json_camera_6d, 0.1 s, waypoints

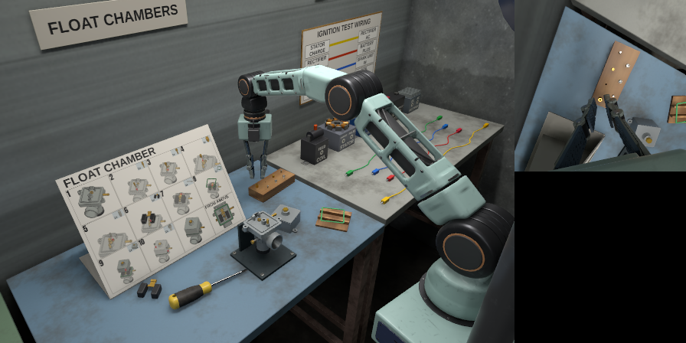R 0 -1 1226, 4 86 51, 99 2 -11, 20. Base. Camera 719, -3 -86 -52
{"arm": {"position": [0.000, -0.001, 1.226], "rotation": [0.099, -0.507, 0.856, 0.994, 0.017, -0.105], "gripper": 0.020}, "base": [0.000, 0.000, 0.000]}

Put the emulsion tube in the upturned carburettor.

{"arm": {"position": [0.000, 0.009, 1.233], "rotation": [0.107, -0.513, 0.852, 0.994, 0.026, -0.109], "gripper": 0.020}, "base": [0.000, -0.001, 0.000]}
